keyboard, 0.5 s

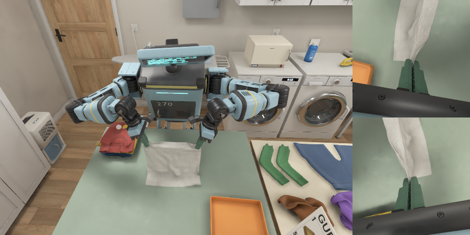R -146 670 648, 34 93 -13, -8 -10 -99, 2. L 91 670 632, -34 94 -8, 7 11 99, 2. Base. Camera 869, -1 62 78, 100 1 0

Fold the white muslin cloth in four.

R> d5 f53 w60 i3 j2 x2 L> d3 f53 w61 i3 l3 x1
